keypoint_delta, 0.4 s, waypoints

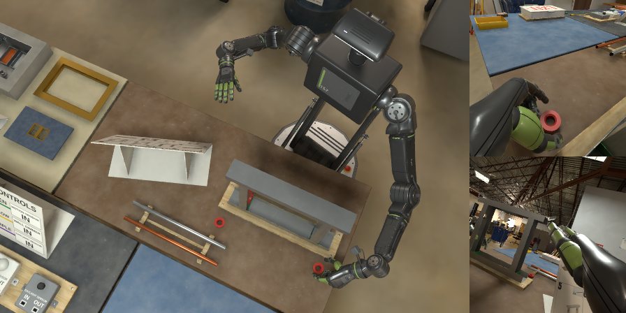R -4 1512 842, 21 59 -78, -18 -76 -62, 30, tips 56 104 74, 27 144 97, 4 154 102, -17 145 97, -39 121 88. L 324 1670 209, -47 77 43, 66 -1 75, 38, tips 15 -10 124, 15 -84 125, 6 -44 75, -10 -40 66, -22 -39 59. Base. Camera 1710, 0 93 37, 100 0 0

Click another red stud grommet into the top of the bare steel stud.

R500500500499497497500504503t500500500r500500500l499502497 L497520499503500502497500495t500500500m500500500r500500500l500500500 B500500500
